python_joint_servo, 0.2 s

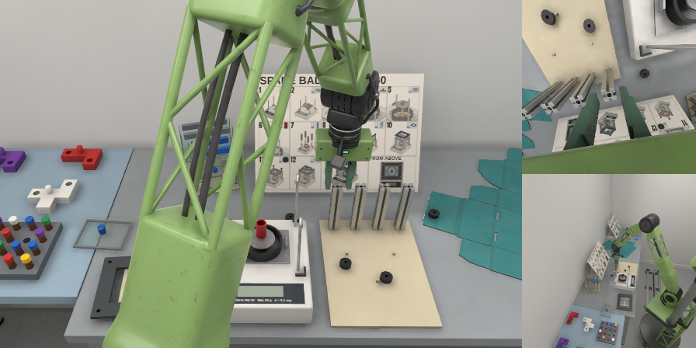R joints -7 28 116 0 36 -28, 729 81 138, 0 0 -100, -56 83 0, 34. Torso joints 577. Base. Camera 7 -235 814, 62 45 -64, 58 -82 -1
arm.servo_j([-0.120, 0.489, 2.022, 0.004, 0.628, -0.484])
arm.gripper.move(0.034)
torso.move(0.577)
base.move(0.000, 0.000, 0.000)

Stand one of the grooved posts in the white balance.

arm.servo_j([-0.120, 0.519, 2.042, 0.005, 0.579, -0.484])
